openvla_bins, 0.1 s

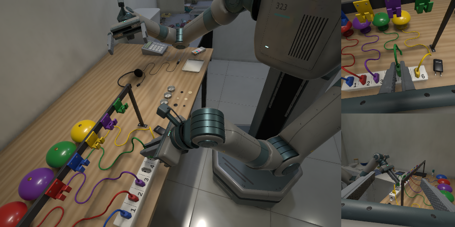R -162 -261 671, 18 75 -63, -95 29 8, 128. L -77 117 565, -60 34 72, 33 -72 61, 13. Camera 596, -12 -67 -73

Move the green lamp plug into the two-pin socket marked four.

128 128 128 128 128 128 255 126 134 126 128 128 128 1
